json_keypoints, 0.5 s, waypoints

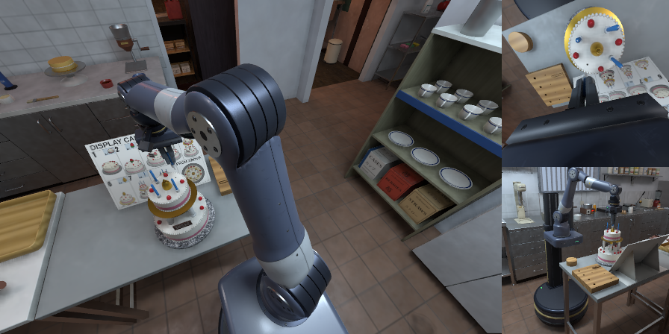R 498 207 326, 1 0 -100, 0 100 0, 6. Base. Camera 13 125 779, 60 -24 -76, -37 -93 0
{"arm": {"points": [496.6, 207.6, 446.0, 497.9, 194.2, 326.1, 497.9, 220.1, 326.0]}, "base": [0.0, 0.0, 0.000]}

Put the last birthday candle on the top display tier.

{"arm": {"points": [487.9, 217.1, 439.8, 488.7, 207.1, 319.8, 488.7, 227.1, 319.8]}, "base": [0.3, 0.0, 0.000]}
